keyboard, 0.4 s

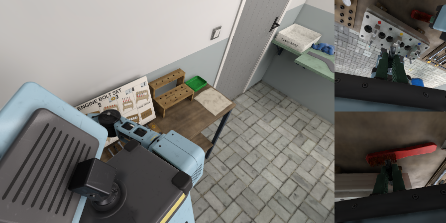R -452 910 424, 25 95 -17, 56 0 83, 10. L -496 734 283, 27 95 -17, 57 -2 82, 10. Base. Camera 1002, 5 76 65, 100 -7 0

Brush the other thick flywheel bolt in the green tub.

R> a19 f9 s8 e1 l1 x10 L> a6 r17 s9 x10
